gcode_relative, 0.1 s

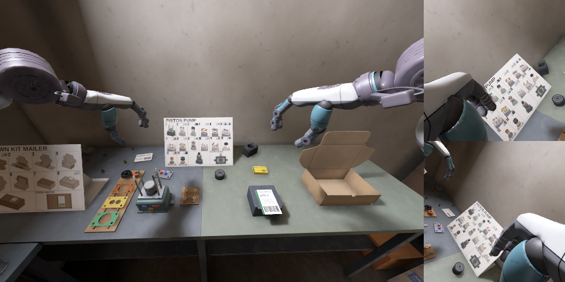R 580 -224 414, 20 15 -97, 80 55 25, 59, tips 21 18 153, 30 98 155, 6 98 154. L 655 278 376, 16 -10 -98, -89 41 -18, 82, tips 21 -7 153, 30 -109 155, 6 -110 154. Base. Head 0 33. Camera 215 1 621, 84 0 -54, 0 -100 0

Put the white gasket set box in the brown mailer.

T1 G91 G1 X0.0 Y0.0 Z0.0 A0.0 B0.0 C0.0 S59.3
T2 G91 G1 X16.8 Y12.7 Z-8.3 A0.1 B0.9 C2.6 S101.6
T2 M100 (thumb) -0.1 3.6 0.0
T2 M100 (index) 0.0 -3.8 0.0
T2 M100 (middle) 0.0 -3.6 0.0
